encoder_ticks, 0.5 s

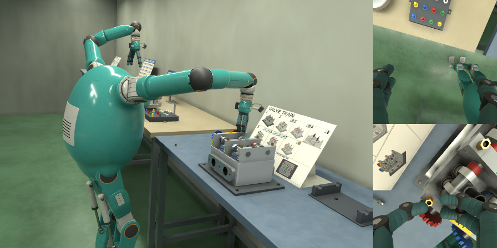R joints 88 98 -81 91 105 -86 159, 417 -503 1034, 0 0 -100, -85 -53 0, 16, tips 0 -18 131, 12 15 130, -12 14 131. L joints 165 97 -130 94 -60 111 -68, 335 432 1255, 1 0 -100, 0 -100 0, 126, tips 0 75 145, 12 -74 147, -12 -74 147. Torso joints 484. Base. Camera -639 -1468 1400, 58 77 -24, 81 -59 7
3051,3161,1126,3078,3244,1068,3861,16,0,-18,131,12,15,130,-12,14,131,3929,3154,568,3117,1365,3307,1278,126,0,75,145,12,-74,147,-12,-74,147,484,0,0,2048

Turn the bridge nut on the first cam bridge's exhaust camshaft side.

3056,3106,1133,3015,3232,1053,3861,14,0,-16,129,12,15,130,-12,15,131,3928,3153,568,3115,1366,3306,1277,126,0,75,145,12,-74,147,-12,-74,147,484,0,0,2047
